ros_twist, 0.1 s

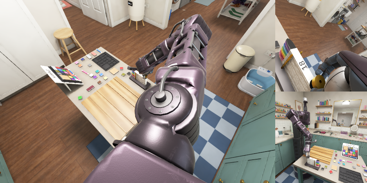R 270 -568 99, 0 0 -100, 10 -100 0, 25, tips 12 20 104, 20 58 106, 5 57 105, -8 34 49, -18 34 44. Base. Head -64 56. Camera 82 -67 705, 24 -50 -83, -90 -44 0

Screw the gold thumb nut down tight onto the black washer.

twist: {linear: {x: 0.003, y: 0.002, z: -0.004}, angular: {x: 0.01, y: 0.06, z: 2.02}}
gripper: {position: 0.024}
thumb: {thumb_x: 0.000, thumb_y: 0.000, thumb_z: 0.000}
index: {index_x: 0.000, index_y: 0.000, index_z: 0.000}
middle: {middle_x: 0.000, middle_y: 0.000, middle_z: 0.000}
ring: {ring_x: 0.000, ring_y: -0.010, ring_z: 0.004}
little: {little_x: 0.001, little_y: -0.010, little_z: 0.032}
cmd_vel: {linear: {x: 0.000, y: 0.000}, angular: {z: 0.00}}
head: {pan: 0.00, tilt: 0.00}
